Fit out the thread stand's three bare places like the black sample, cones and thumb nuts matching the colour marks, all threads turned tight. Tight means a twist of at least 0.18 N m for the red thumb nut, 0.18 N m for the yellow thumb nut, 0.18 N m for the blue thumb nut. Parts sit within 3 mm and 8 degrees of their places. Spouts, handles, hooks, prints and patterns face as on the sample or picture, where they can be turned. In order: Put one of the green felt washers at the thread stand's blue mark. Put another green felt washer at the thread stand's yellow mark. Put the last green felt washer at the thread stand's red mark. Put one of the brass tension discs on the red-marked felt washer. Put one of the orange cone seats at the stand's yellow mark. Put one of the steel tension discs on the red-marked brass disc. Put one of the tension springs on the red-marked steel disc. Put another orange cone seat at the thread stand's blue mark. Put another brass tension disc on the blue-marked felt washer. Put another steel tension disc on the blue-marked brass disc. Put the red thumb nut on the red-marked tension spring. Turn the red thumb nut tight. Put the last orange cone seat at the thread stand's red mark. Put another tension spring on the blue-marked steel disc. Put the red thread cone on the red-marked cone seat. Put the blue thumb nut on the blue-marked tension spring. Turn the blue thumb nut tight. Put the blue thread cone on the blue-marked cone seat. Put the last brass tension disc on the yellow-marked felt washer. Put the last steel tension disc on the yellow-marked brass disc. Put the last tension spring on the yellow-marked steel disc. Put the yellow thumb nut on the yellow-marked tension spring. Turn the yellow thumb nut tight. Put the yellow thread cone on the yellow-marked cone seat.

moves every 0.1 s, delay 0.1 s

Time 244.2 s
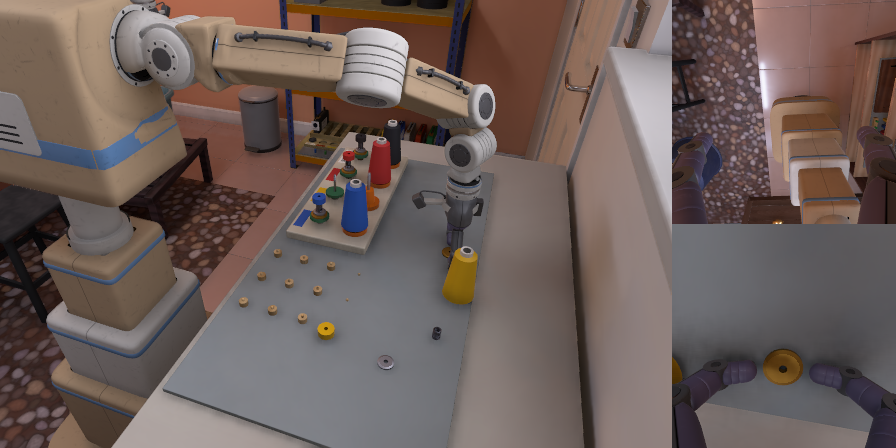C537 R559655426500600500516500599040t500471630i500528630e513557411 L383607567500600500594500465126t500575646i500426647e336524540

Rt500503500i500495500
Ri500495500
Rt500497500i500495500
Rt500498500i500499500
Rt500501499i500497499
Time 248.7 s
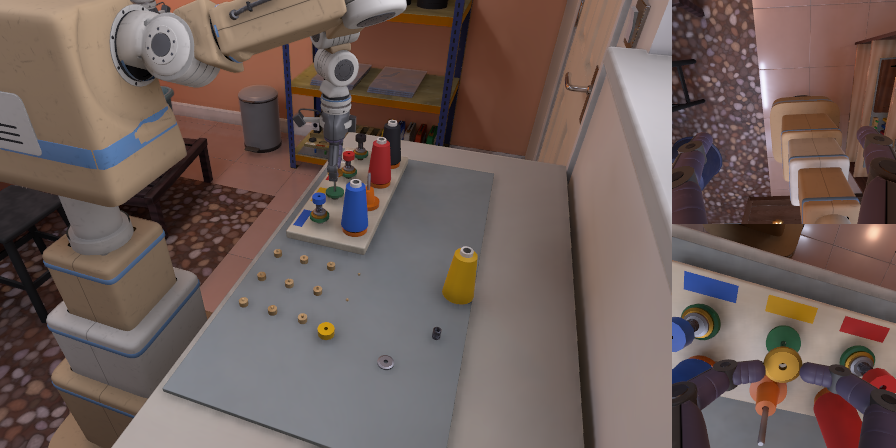C537 R502634470500600500513500599027t500477630i500520631e512533426 L383607567500600500594500465126t500575646i500426647e336524540

R498511498
R499516499
R499518499
R499514499
R499509499
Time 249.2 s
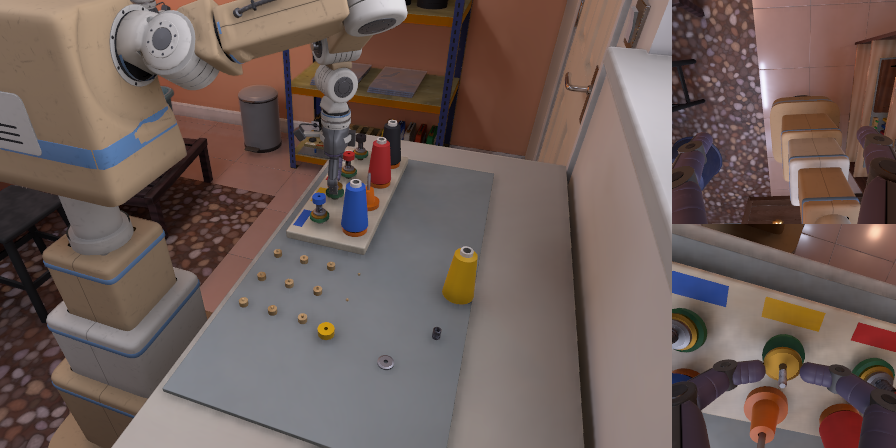C537 R502642470500600500513500599027t500477630i500521631e513537429 L383607568500600500594500465126t500575646i500426647e336524540

R499504499
hold
hold
hold
Rt500503499i500495498
R499497500t500501500i500499500
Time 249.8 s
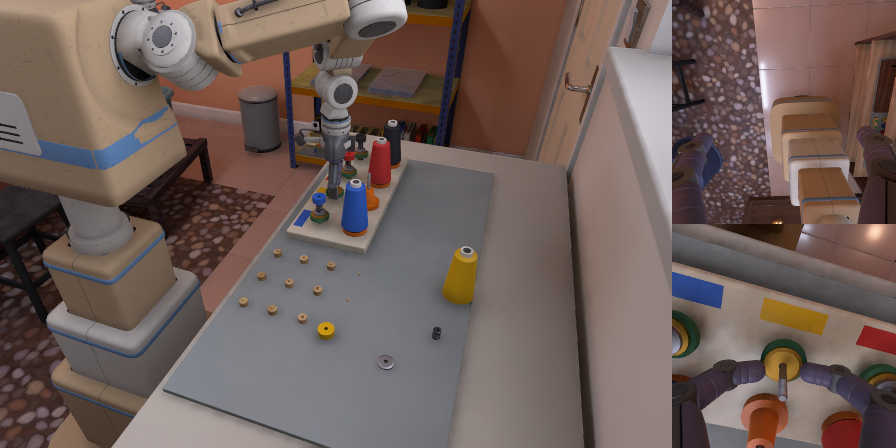C537 R502644470500600500513500599027t500477630i500520631e514538430 L383607567500600500594500465126t500575646i500426647e336524540

Rt500498500i500502500
R498495499t500495500i500505500
R498487499t500492500i500509500
R499478499t500495500i500507500
R499466499t500498500
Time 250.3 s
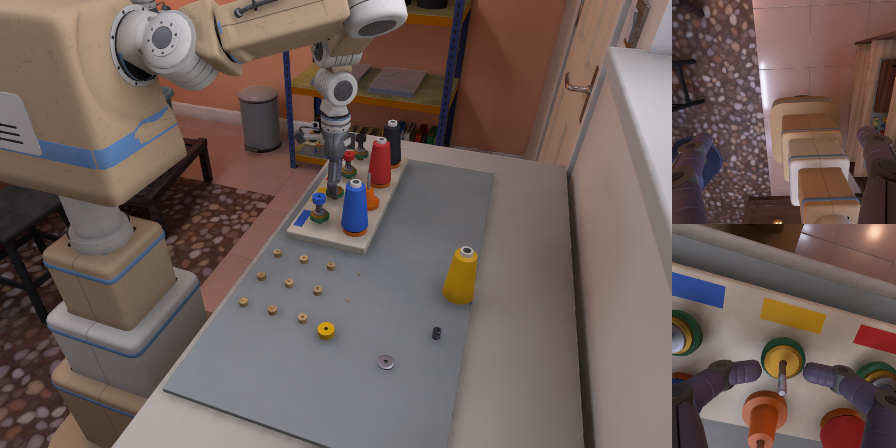C537 R502641470500600500513500599038t500471630i500526631e513536428 L383607567500600500594500465126t500575646i500426647e336524540

R500457497
R509455489
R519460480e489484470
R528474470e488486468
R534485462e487490467
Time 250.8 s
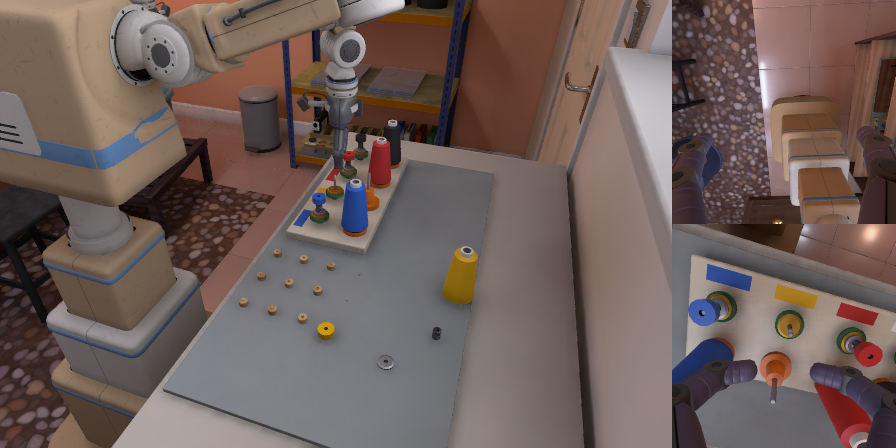C537 R507622466500600501513499599042t500470630i500529631e510530416 L383607567500600500594500465126t500575646i500426647e336524540

R533494458e487492471
R532498455e486491475
R529502453e486491480
R526504451
R522505450
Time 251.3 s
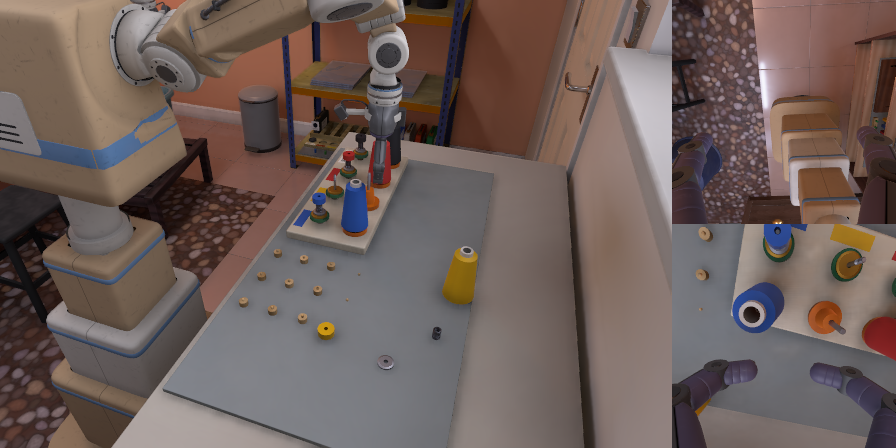C537 R525620443499600501513499599042t500470630i500529631e501525400 L383607567500600500594500465126t500575646i500426647e336524540

R518507449
R512509449
R508510448500501499500
R504512446
R500512447
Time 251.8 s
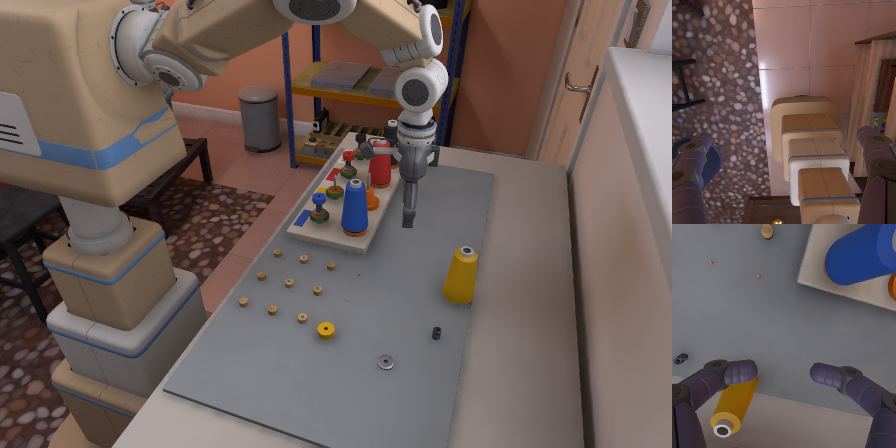C537 R534625416500600501513499599042t500470630i500529631e494523391 L383607567500600500594500465126t500575646i500426647e336524540

R495513449
R492514449
R488516448
R485516450499501500500
R482517452
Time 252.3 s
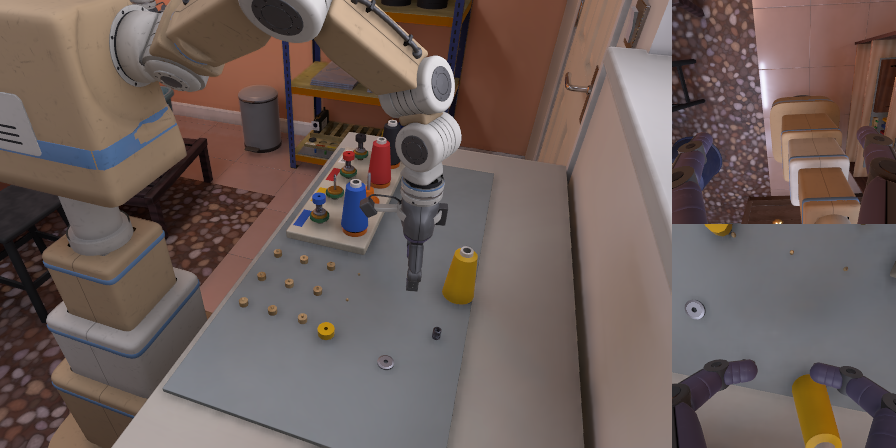C537 R531633387500600501514499599042t500470630i500529631e489525383 L383607567500600500594500465126t500575646i500426647e336524540

R480519455
R480520459
R482520466
R488517478
R493513489
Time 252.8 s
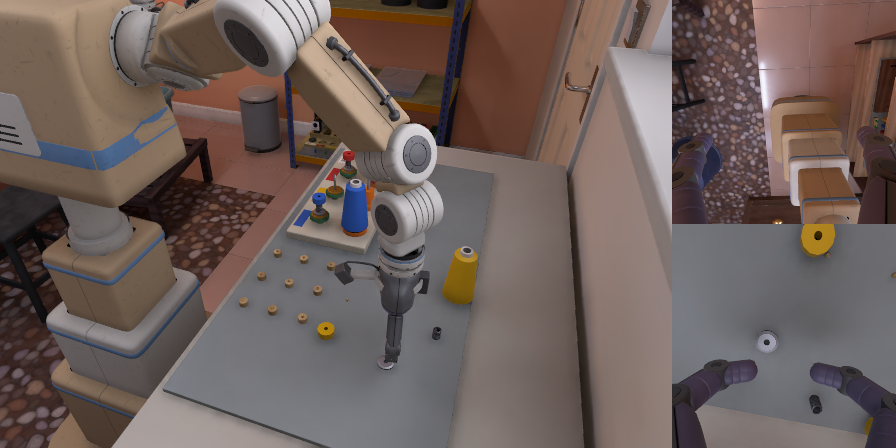C537 R521646363500600501514499599042t500470630i500529631e484533375 L383607567500600500594500465126t500575646i500426647e336524540

R497507496
R498501499
hold
hold
R499506500t500503500
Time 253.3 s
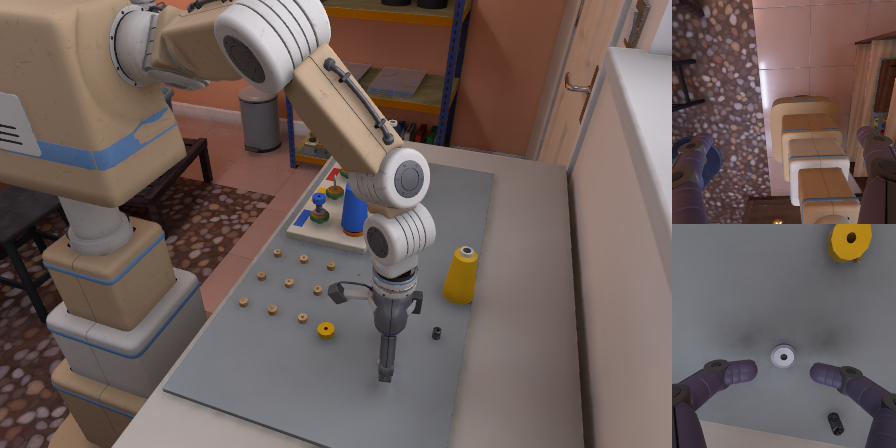C537 R520649361500600500514500599042t500470630i500529631e484535374 L383607567500600500594500465126t500575646i500426647e336524540

R500513500t500505499i500496499
R500513500t500503500i500497500
R499509500t500502499i500497499
R499504500t500503499i500495498
Rt500499500i500500501
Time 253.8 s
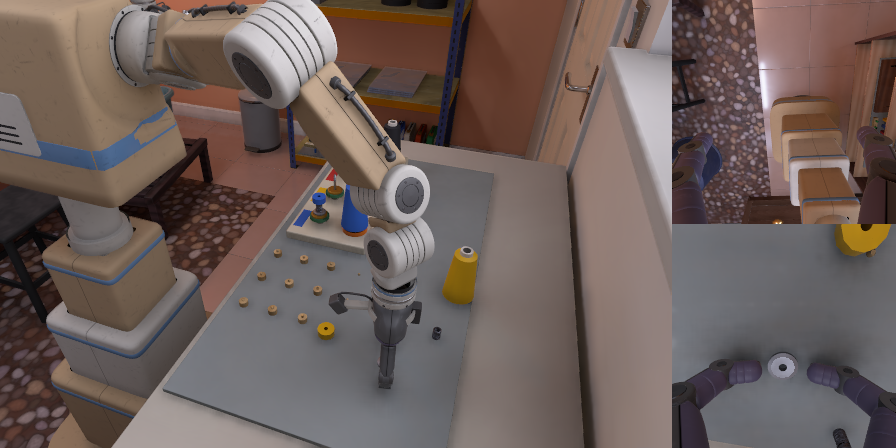C537 R521654362500600500514500599035t500474630i500526630e486539374 L383607567500600500594500465126t500575646i500426647e337524540

Ri500501501
hold
Rt500504500i500495500
Rt500505500i500495500
Rt500505500
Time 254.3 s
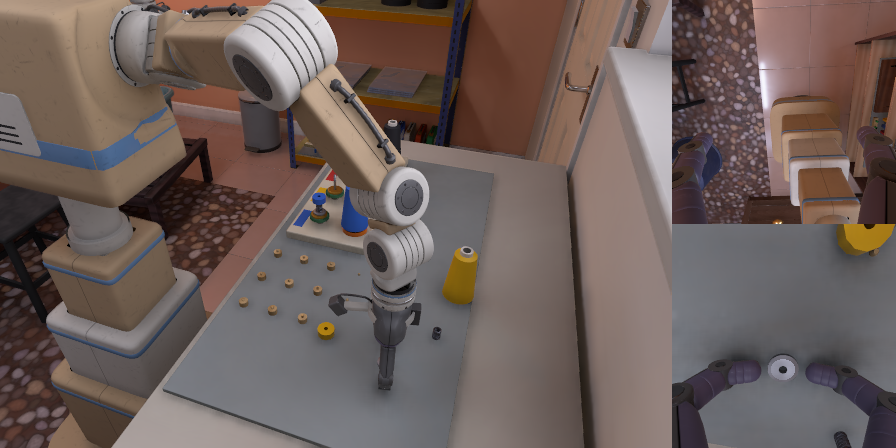C537 R521655362500600500514500599031t500476630i500523630e486540374 L383607567500600500594500465126t500575646i500426647e336524540

Rt500503500i500495500
Ri500495500
Rt500502500i500495500
Rt500503500i500495500
Rt500500499i500498499
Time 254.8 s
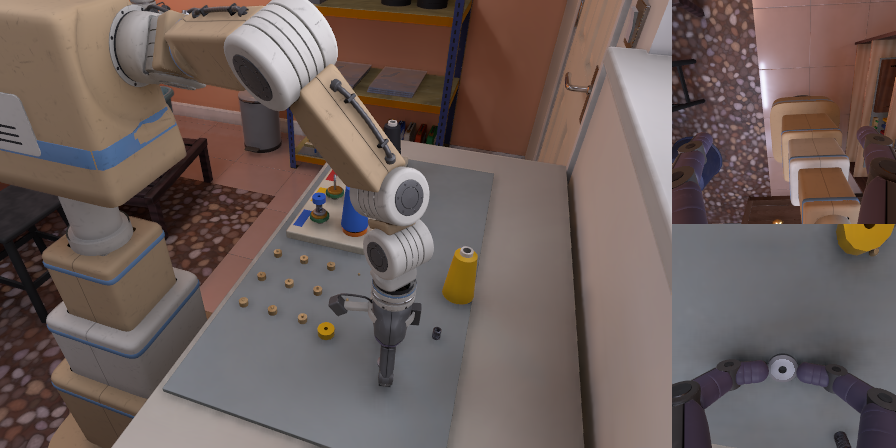C537 R521655362500600500514500599021t500480630i500517631e486540374 L383607567500600500594500465126t500575646i500426647e336524540

Rt500502498i500496497
hold
R499498499t500504499i500495498
R499495499
R498490499
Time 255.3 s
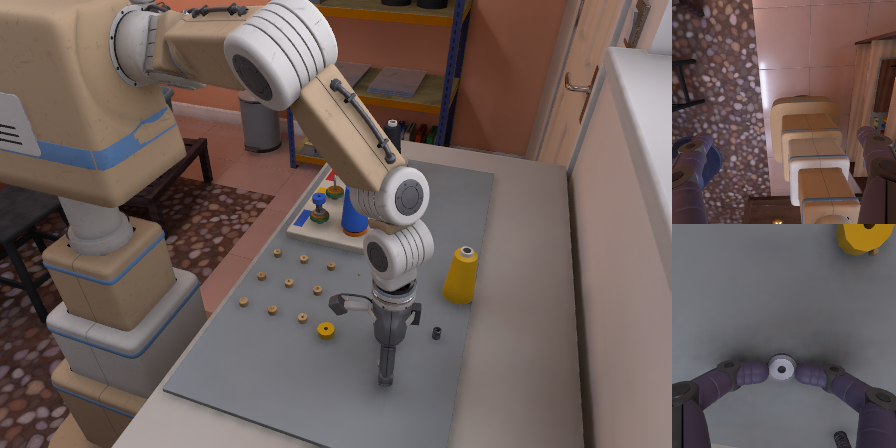C537 R521655362500600500514500599019t500480629i500516629e486540374 L383607567500600500594500465126t500575646i500426647e336524540

R498484500t500504499i500494498
R498477501t500505498i500493497
R497469509i500492497
R495463518
R493463530
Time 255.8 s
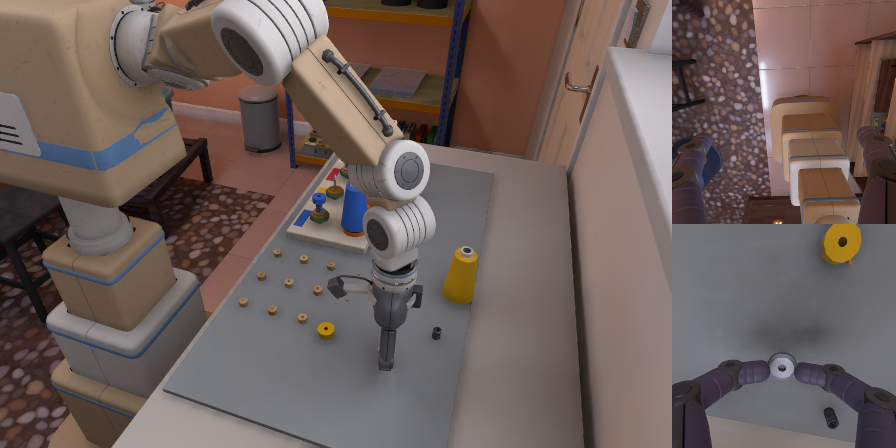C537 R520645363500600500515500599018t500481630i500516630e483531375 L383607567500600500594500465126t500575646i500426647e336524540

R492468540
R491473545t500506497i500491496
R490476548
R490479549
R490481549
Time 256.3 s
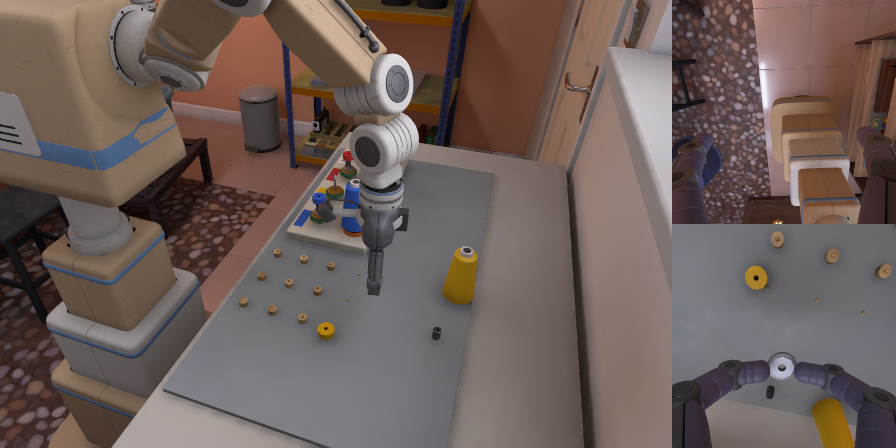C537 R516627388500600499514501599018t500481630i500516631e478514382 L383607567500600500594500465126t500575646i500426647e337524540

R489483550501499500500
R490485551
R490486552
R489488552
R489490551e520507512
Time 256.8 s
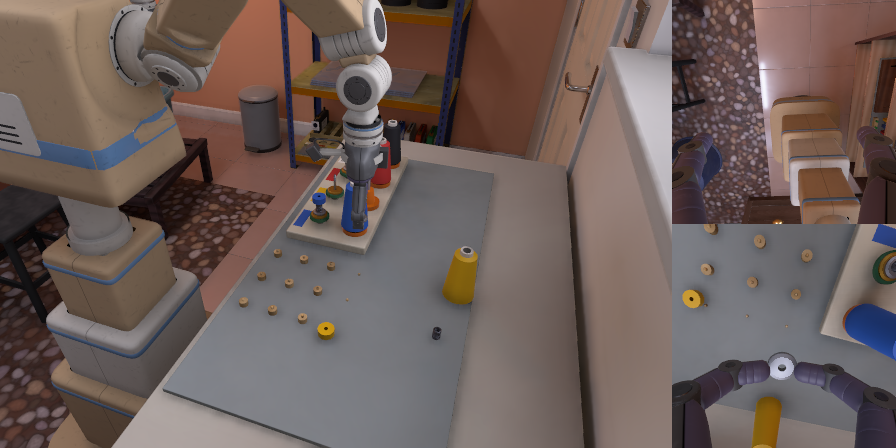C537 R512620413500600499514501599018t500481630i500516631e480510389 L383607567500600500594500465126t500575646i500426647e337524540

R489491552e524510514
R490492553e527508524
R490494553
R489496554
R489500554
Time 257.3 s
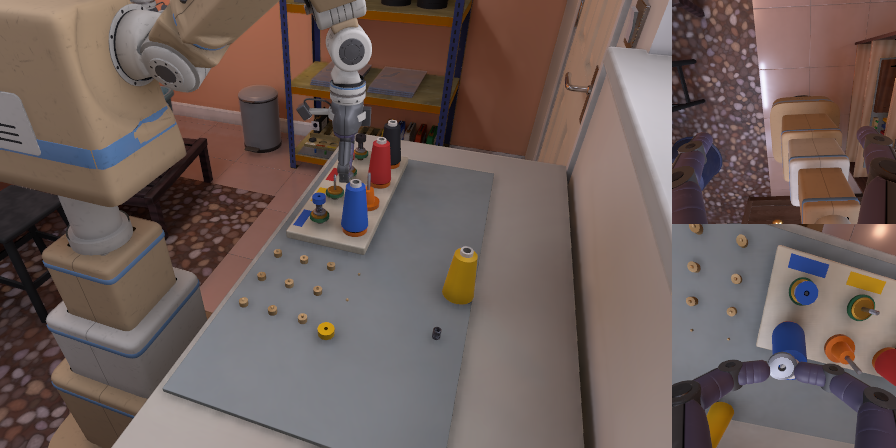C537 R507616442500600499514501599018t500481630i500516631e493512400 L383607567500600500594500465126t500575646i500426647e336524540

R490507551e523510548
R490514547
R492525532
R495532517
R498527507
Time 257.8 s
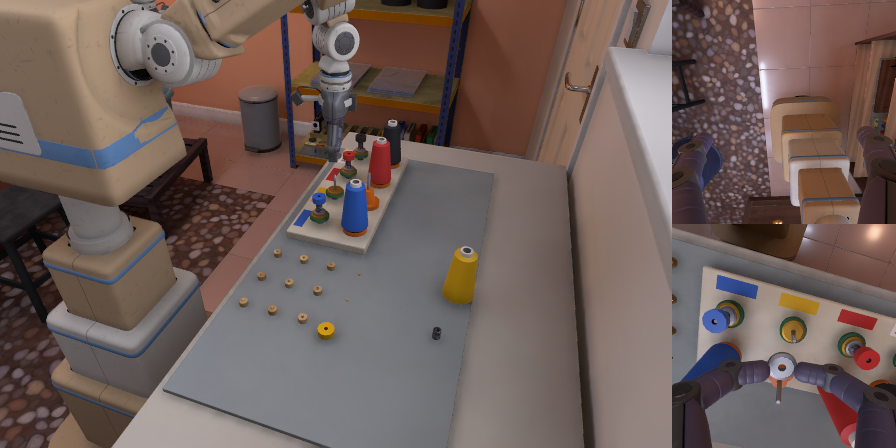C537 R502623467500600499514501599018t500481630i500516631e505518425 L383607568500600500594500465126t500575646i500426647e336524540

R499518502
R500508500
R499501499
hold
hold
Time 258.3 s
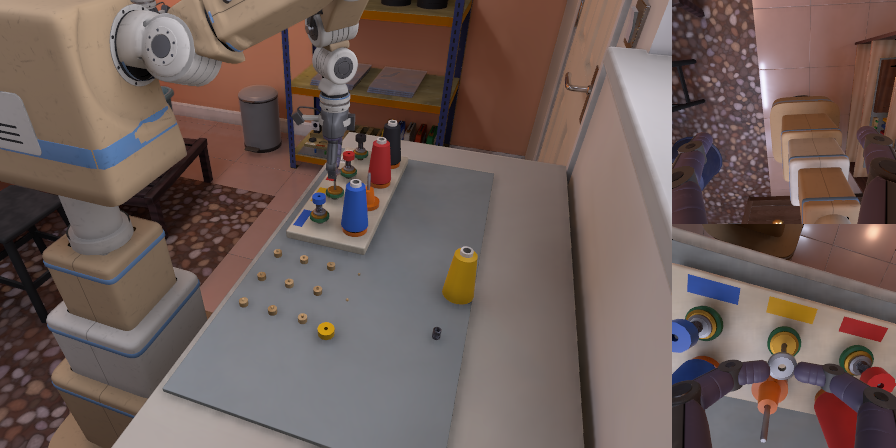C537 R502632469500600500514500599018t500481630i500516631e509524430 L383607567500600500594500465126t500575646i500426647e336524540

R499500500
R500501501
R500502500
R499503499
R498506499
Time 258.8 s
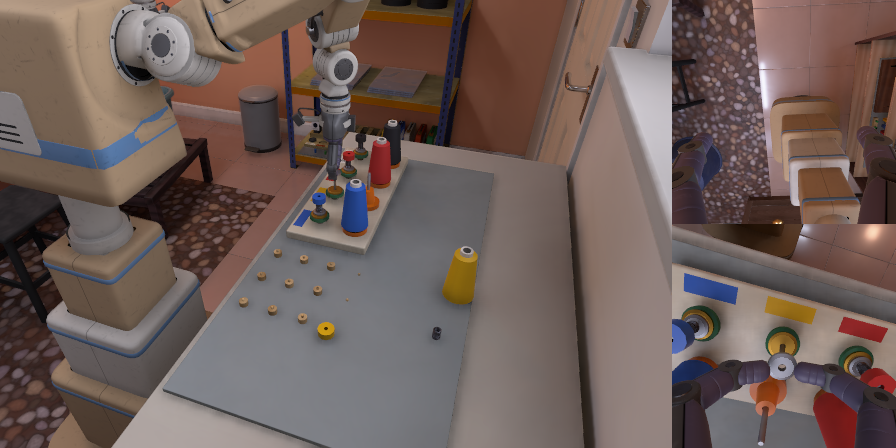C537 R502633470500600500513500599018t500481630i500516631e509525431 L383607567500600500594500465126t500575646i500426647e336524540

R499509500
R499514499
R499516499
R499513499
R499508499
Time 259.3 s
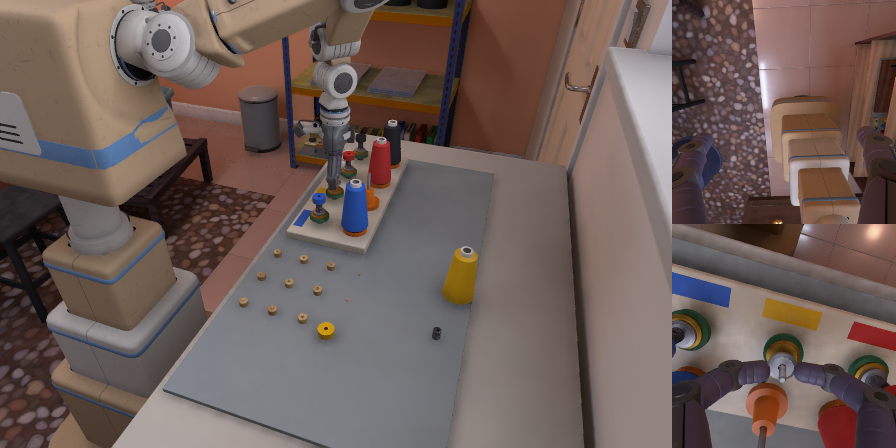C537 R502641470500600500514500599018t500481630i500516631e511530434 L383607567500600500594500465126t500575646i500426647e336524540

R498503499
hold
hold
hold
Rt500503499i500495498
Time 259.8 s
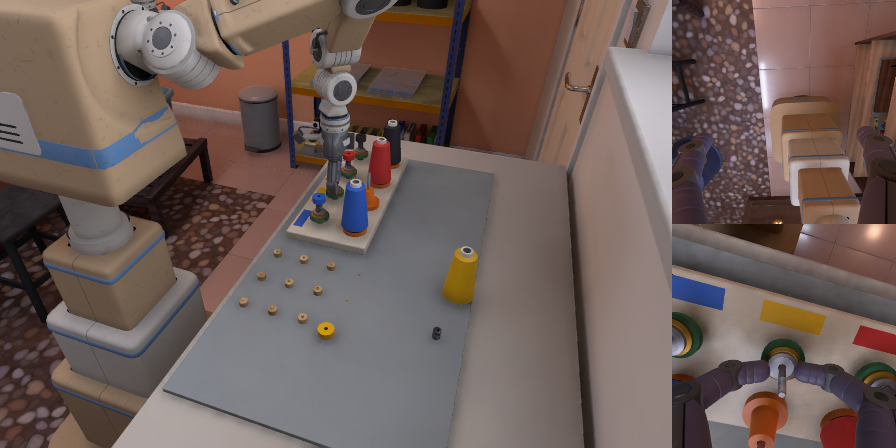C537 R502643470500600500514500599018t500481630i500516631e511531435 L383607567500600500594500465126t500575646i500426647e336524540

R499497499t500500501i500499500
R499496499t500498500i500502500
R499495499t500495500i500505500
R499488499t500493500i500510500
R499478499t500495500
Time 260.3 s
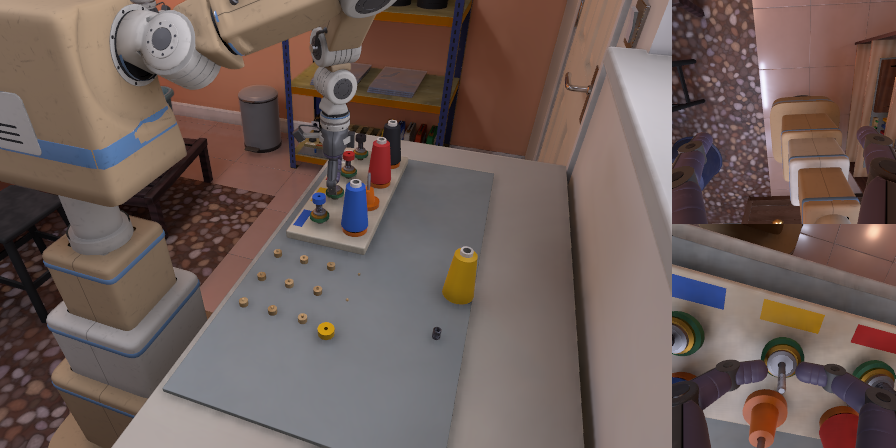C537 R502642470500600500514500599024t500477631i500518631e511531434 L383607567500600500594500465126t500575646i500426647e336524540

R498466499
R499458497t500500499
R504455488e485474476
R509458477499499500500
R514470464i500500499
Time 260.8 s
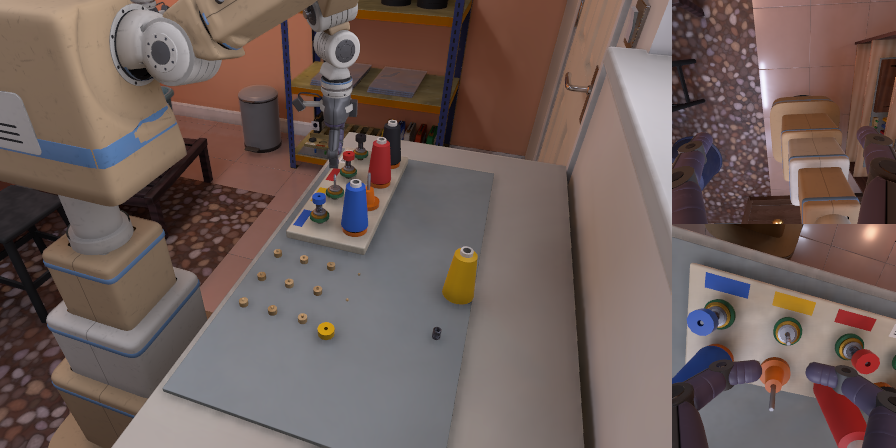C537 R504620465500600501513499599034t500474630i500525631e504518419 L383607567500600500594500465126t500575646i500426647e336524540

R518483455
R520493450
R520498449e481493470
R520501449
R519503449
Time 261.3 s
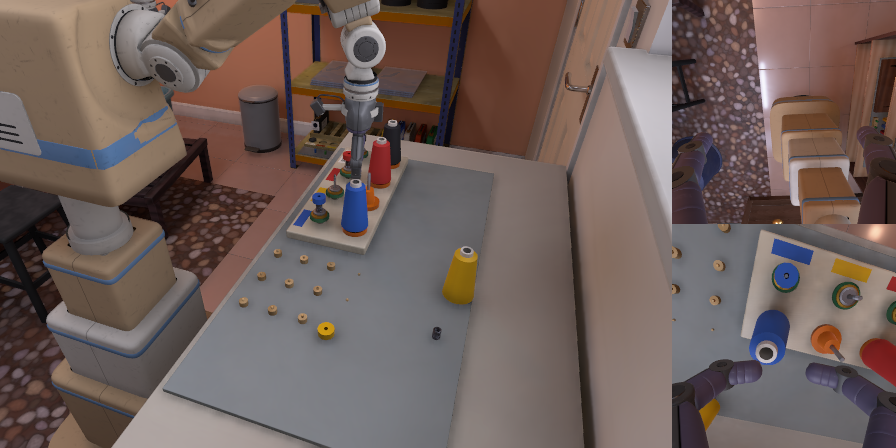C537 R514616442500600501513499599034t500474630i500525630e496515401 L383607567500600500594500465126t500575646i500426647e336524540

R519506450
R520508451
R520509451
R520510451
R519512451499499499500
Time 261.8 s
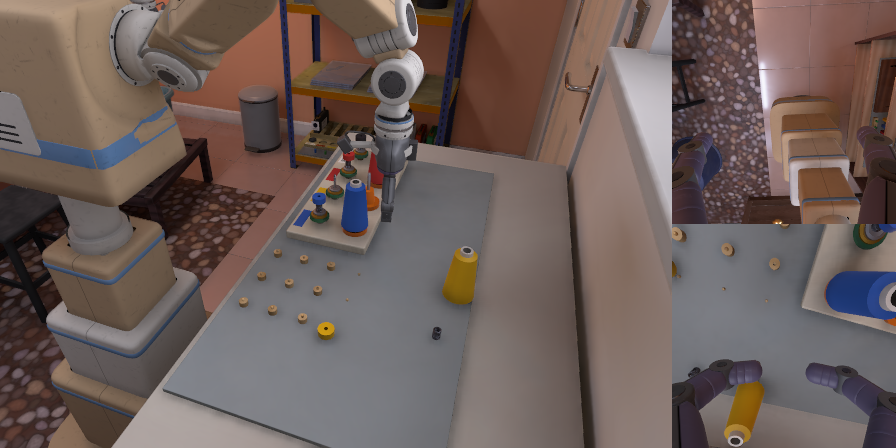C537 R525621415499600501513500599034t500474630i500525630e489515391 L383607567500600500594500465126t500575646i500426647e336524540

R518515452
R518517453
R518519454
R518522455
R517524458
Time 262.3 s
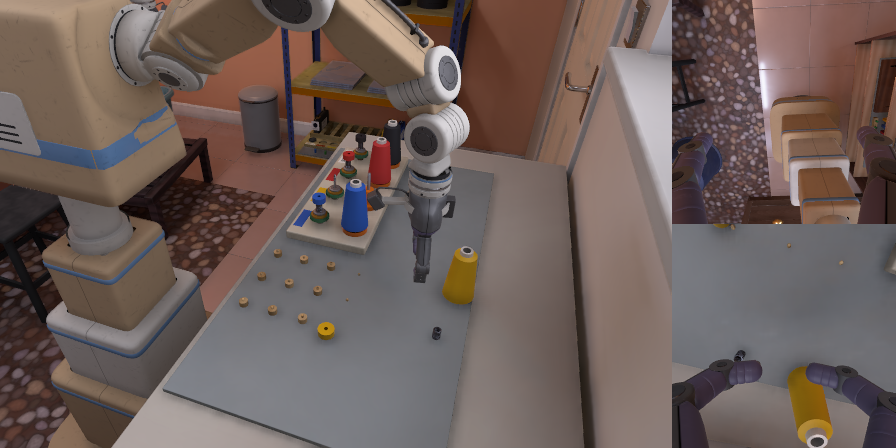C537 R537633386500600500512500599034t500474630i500525630e493525387 L383607567500600500594500465126t500575646i500426647e336524540

R514526465
R510528473
R506523485
R502516494
R499508498
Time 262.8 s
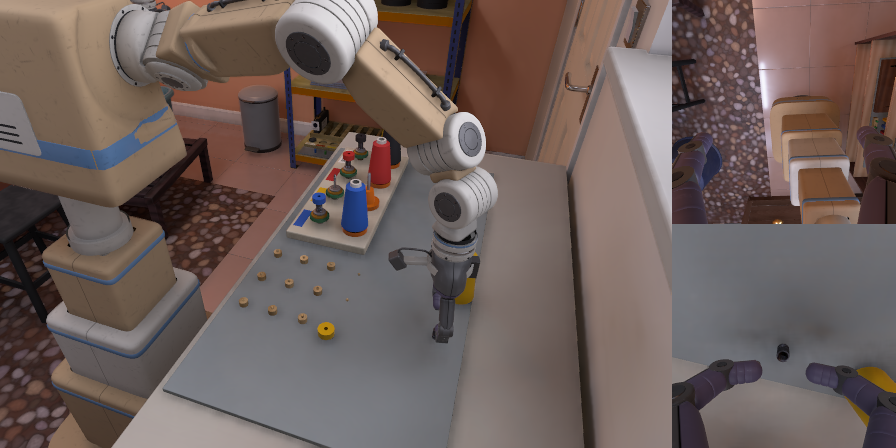C537 R542645374500600500511500599034t500474630i500525630e498537386 L383607567500600500594500465126t500575646i500426647e336524540

hold
hold
hold
R500507501t500504500i500496500
R500515501t500502499i500497499
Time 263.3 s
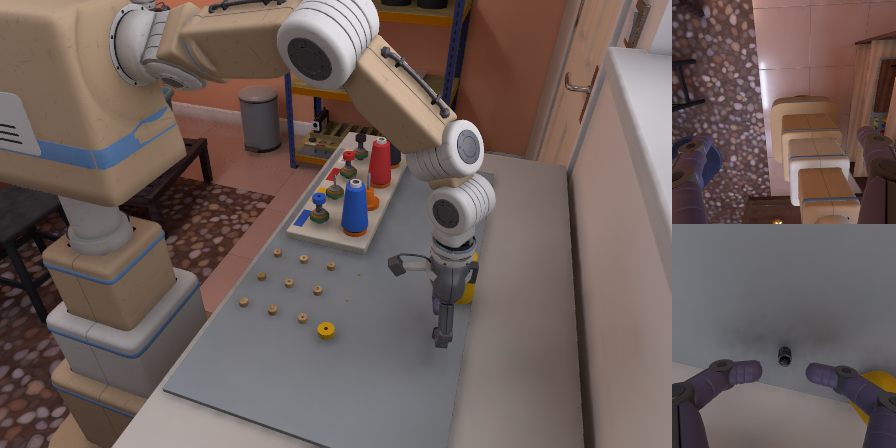C537 R542647374500600500512500599034t500474630i500525630e499538386 L383607567500600500594500465126t500575646i500426647e336524540

R500515501t500503500i500496500
R499510500t500501500
R498505500500499500500t500502501
Rt500501500i500498500
Rt500499500i500500501
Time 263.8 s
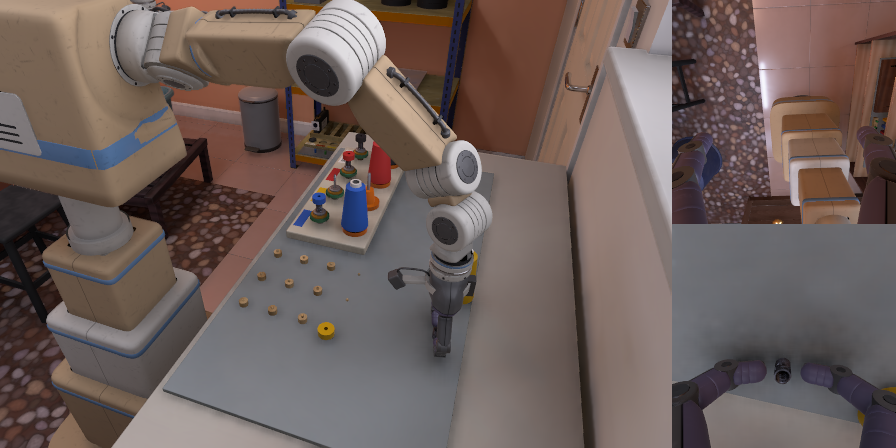C537 R543654374500600500511500599026t500478630i500521630e501544387 L383607567500600500594500465126t500575646i500426647e336524540

Rt500500501
Rt500504500i500495500
Rt500505500
Rt500505500i500495500
Rt500503500i500495500
Rt500503500i500495500
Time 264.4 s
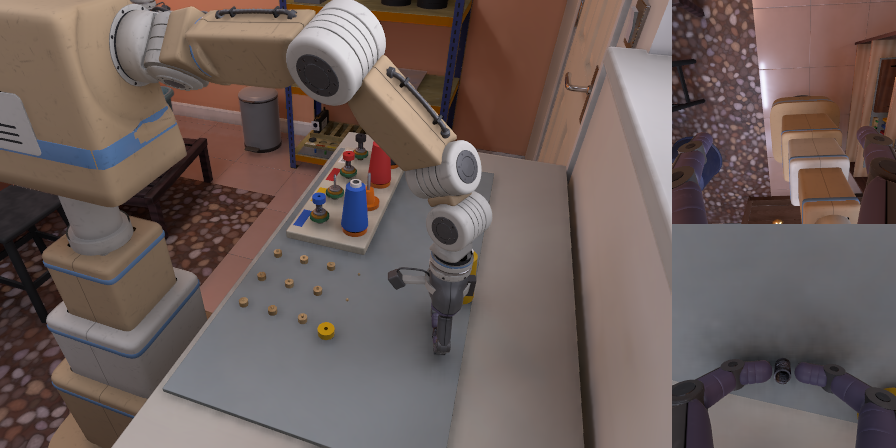C537 R542654374500600500511500599016t500483630i500516631e501544387 L383607567500600500594500465126t500575646i500426647e336524540

Rt500503500i500495500
Rt500503500i500495500
Rt500499499i500499499
Rt500501498i500496497
Rt500503497i500494495
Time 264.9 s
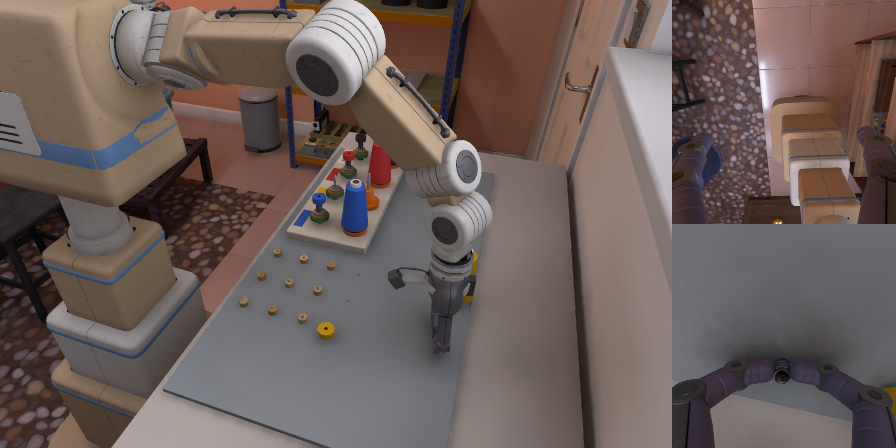C537 R542654374500600500511500599011t500484630i500512631e501544387 L383607567500600500594500465126t500575646i500426647e336524540

R499498500t500505497i500493496
R499495500t500505498i500493497
R498490500
R498484501
R498479503
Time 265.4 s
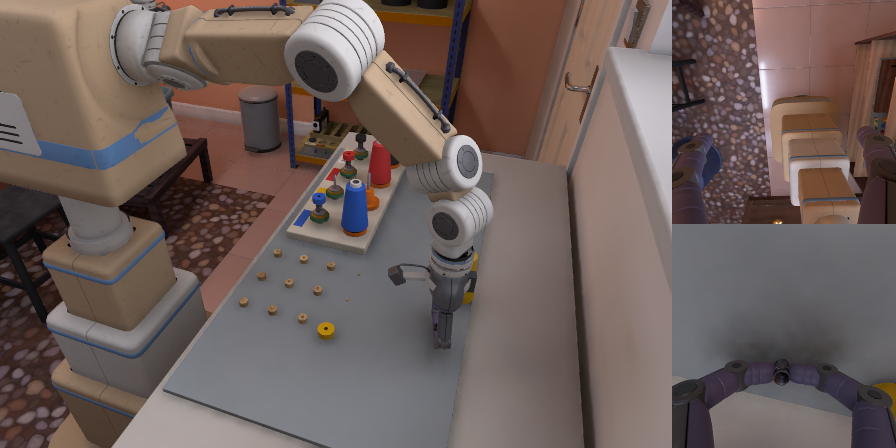C537 R542651374500600500511500599008t500486629i500511630e500542387 L383607567500600500594500465126t500575646i500426647e336524540

R497473513i500493497
R495467524501500500500
R493468533
R491470540
R489474542
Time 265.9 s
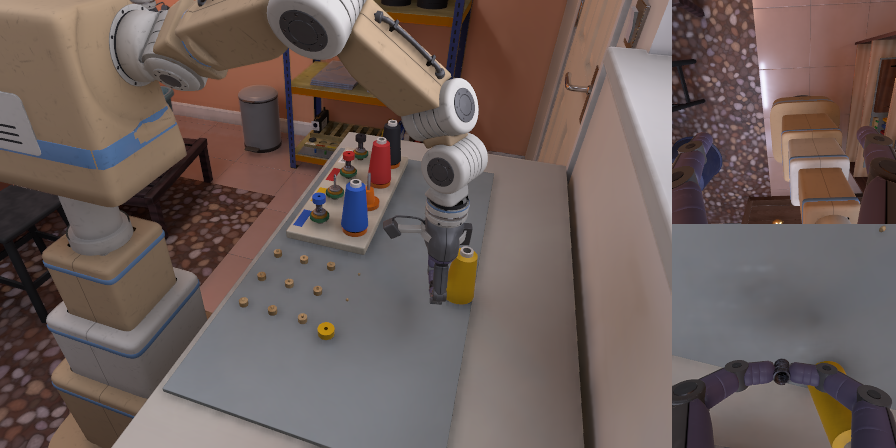C537 R541636387501600500511500599008t500485629i500510630e496530387 L383607567500600500594500465126t500575646i500426647e336524540

R488477543
R487479544
R485480546
R483482546
R482484545
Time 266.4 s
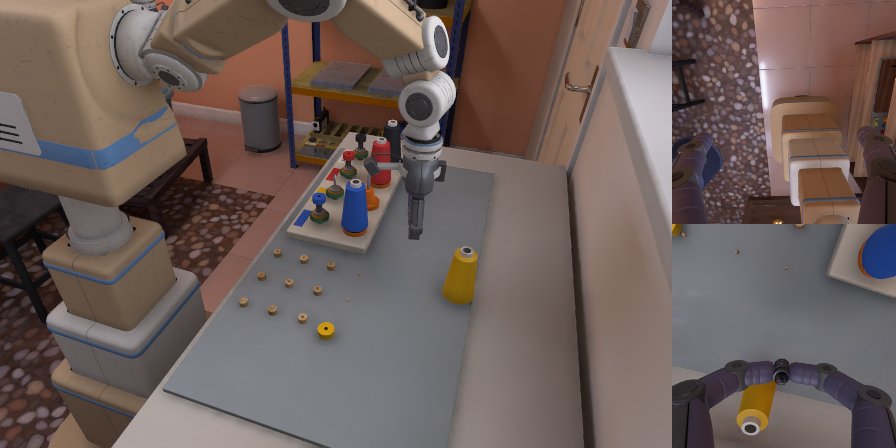C537 R533624414501600500511500599008t500485629i500510630e493520391 L383607567500600500594500465126t500575646i500426647e336524540

R481486544501499500500
R479487544
R477488545
R476490545
R475491544
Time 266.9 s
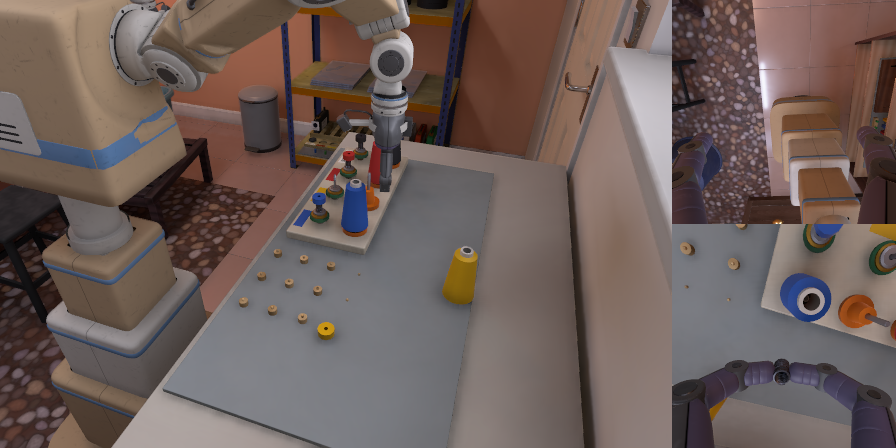C537 R523618437501600500510500599008t500485629i500510630e496519396 L383607567500600500594500465126t500575646i500426647e336524540

R473493543e515505524
R471497542501499501500
R471500541
R471506540
R472514537e513505544
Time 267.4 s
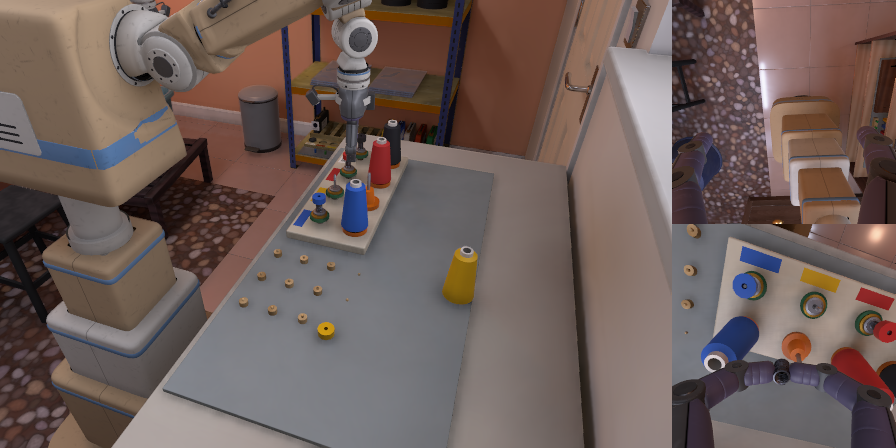C537 R509617460501600500509500600008t500486629i500510630e504523409 L383607567500600500594500465126t500575646i500426647e336524540

R479525524
R488531512
R496526504
R499517501
R499507500
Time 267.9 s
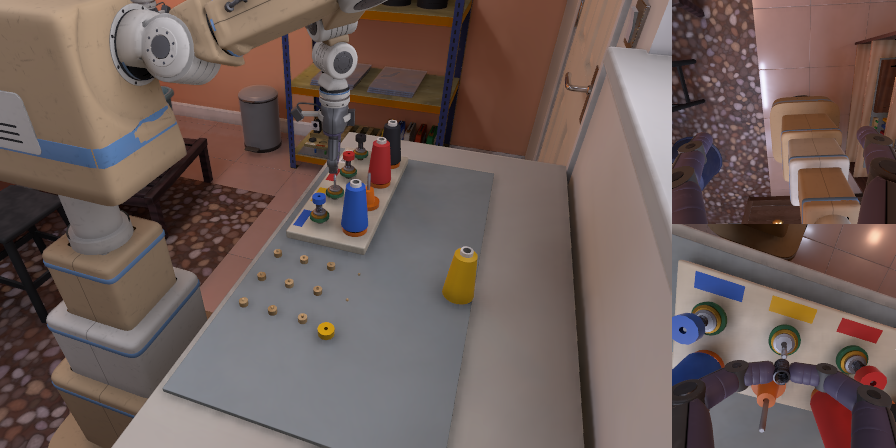C537 R502632469500600500509500600008t500485629i500510630e511529427 L384607567500600500594500465126t500575646i500426647e336524540

hold
hold
hold
R499500499
R500502499
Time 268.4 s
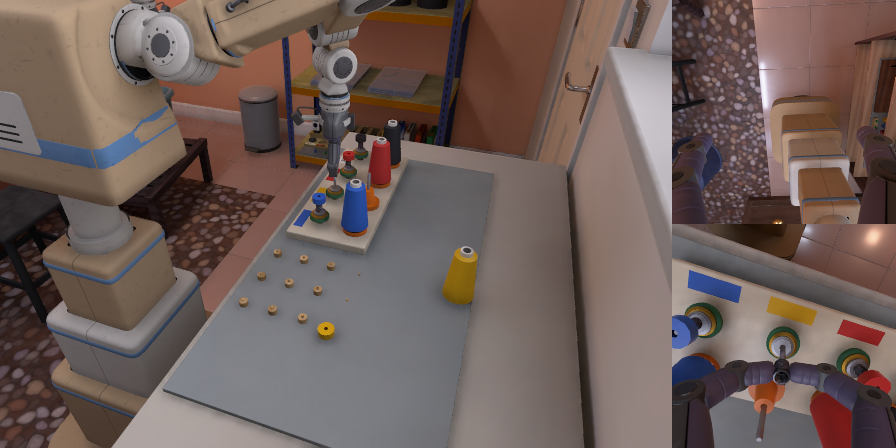C537 R502632470500600501509499600008t500485629i500510630e511529427 L383607567500600500594500465126t500575646i500426647e336524540

R500503500
R499504500
R499506499
R499508499
R498511499
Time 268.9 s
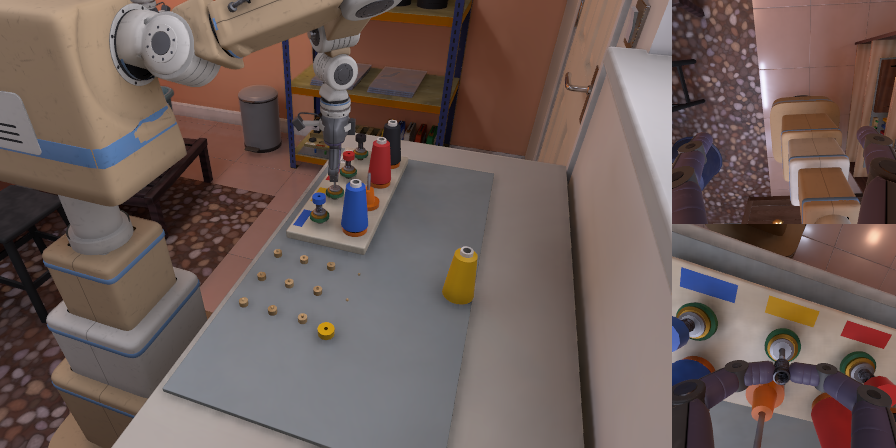C537 R502636470500600500509500600008t500485629i500510630e511531428 L383607567500600500594500465126t500575646i500426647e336524540

R498513499
R499511499
R499507499
hold
hold
